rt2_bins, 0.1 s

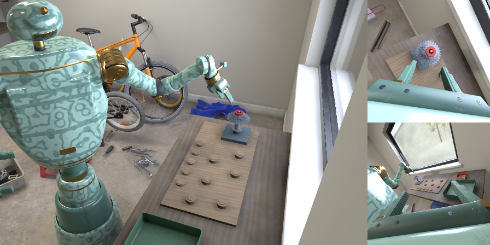R 401 -153 351, 7 99 -7, 98 -9 -19, 110. L 140 724 243, 10 52 -85, 98 7 16, 62. Base. Camera 1153 25 919, -75 35 -56, 43 90 0

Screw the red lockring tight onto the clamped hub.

1 128 128 128 128 128 128 0 128 128 128 128 128 128 112 128 128 128
